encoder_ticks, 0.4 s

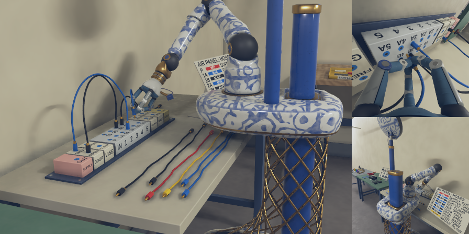R joints 62 58 57 135 -8 -4 -74, 469 89 115, 40 60 -69, 40 57 72, 2, tips 0 -4 141, 10 3 144, -12 1 144. Torso joints 595. Base. Camera -128 1542 530, 27 -92 -27, -96 -28 -3
2755,2711,2693,3583,1953,2003,1211,2,0,-4,141,10,3,144,-12,1,144,595,0,0,2048

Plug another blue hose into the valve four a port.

2727,2730,2668,3575,1946,1976,1205,9,0,6,134,-14,-8,126,13,-8,126,595,0,0,2048
